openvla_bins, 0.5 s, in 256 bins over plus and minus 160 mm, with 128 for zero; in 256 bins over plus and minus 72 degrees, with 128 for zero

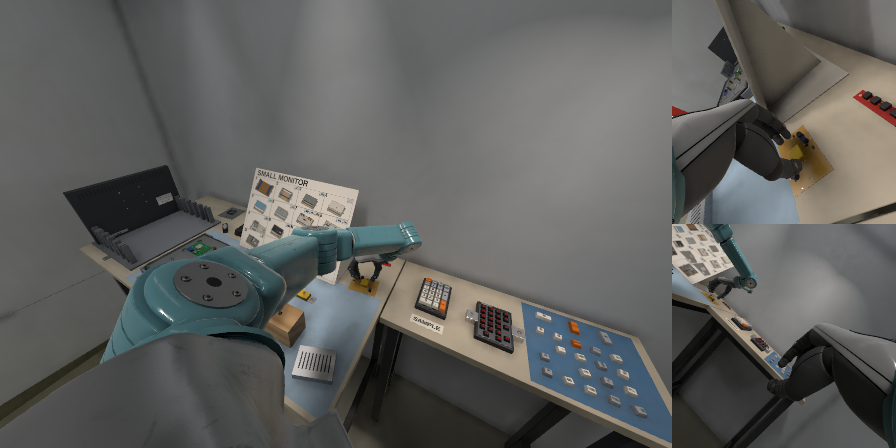R 329 434 200, 14 40 90, 21 -91 37, 13, tips 15 27 125, 16 67 126, 6 44 74. L 98 174 786, 0 85 53, 93 20 -31, 36, tips 15 -21 124, 21 -72 125, 4 -72 125. Base. Head 60 32. Camera 598, 0 -85 -53

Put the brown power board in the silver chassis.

128 128 128 128 128 128 35 128 128 128 128 128 128 128 128 128 128 142 136 128 128 128 96 128 128 128 128 128 128 128 128 128 128 128 128 128 128
